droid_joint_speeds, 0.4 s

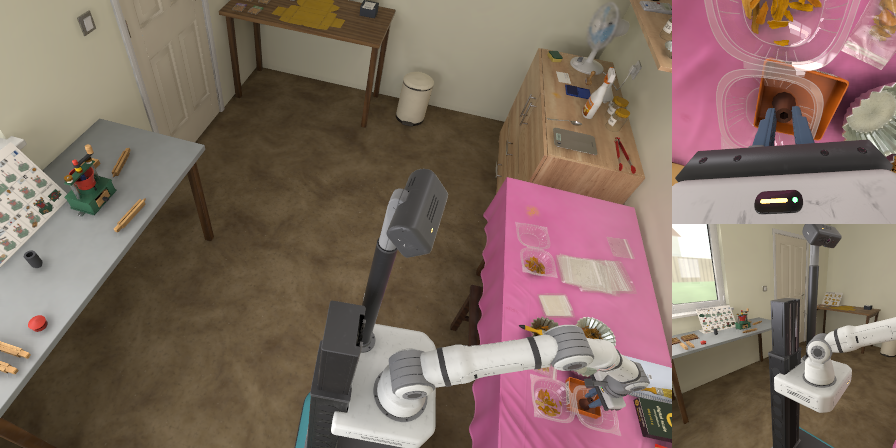R joints -11 60 70 0 50 0, 721 131 29, 0 0 -100, -20 98 0, 21. Torso joints 486. Base. Camera -161 -471 1441, -4 64 -77, 99 15 7

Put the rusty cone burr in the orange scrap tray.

[0.00, 0.00, 0.01, 0.00, -0.01, 0.00, 0.71, 0.000, 0.000, 0.000, 0.000]
